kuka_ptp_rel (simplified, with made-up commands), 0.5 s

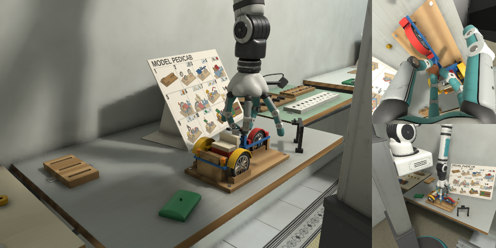R joints -9 64 130 -3 -15 -101, 329 48 107, 0 1 -100, -39 92 1, 22, tips 0 -18 146, 89 -29 145, 12 16 146, -12 16 146, -89 -29 145. Torso joints 976. Base. Camera -358 525 388, 87 -38 -31, -41 -91 0

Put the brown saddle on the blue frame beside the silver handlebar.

PTP_REL {A1 0.12, A2 0.23, A3 -0.15, A4 0.01, A5 -0.08, A6 -0.13}
GRIP(28.2)
SET_thumb({thumb_x 0.0, thumb_y -5.5, thumb_z 1.0})
SET_middle({middle_x 3.9, middle_y 5.5, middle_z 1.4})
SET_ring({ring_x -4.3, ring_y 5.4, ring_z 1.2})
